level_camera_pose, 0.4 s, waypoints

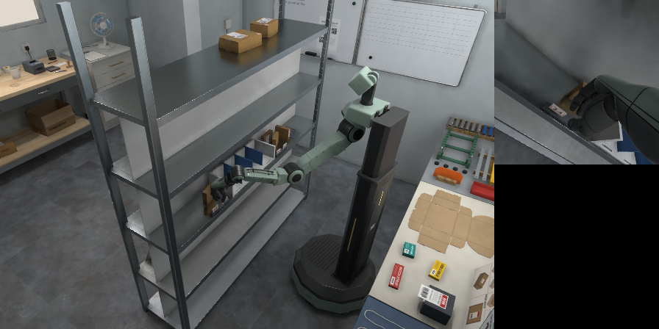R -144 1348 1536, 5 100 5, -83 1 56, 16, tips 19 38 149, 31 74 150, 8 74 150, -13 48 80. Base. Camera 1440, 0 58 81, 100 -1 0
R464837634505600505417501556016t500500500i500500500m500500500r500500500 B500500500

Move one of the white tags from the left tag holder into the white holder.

R457844631503600505417500555016t500499500m499499500
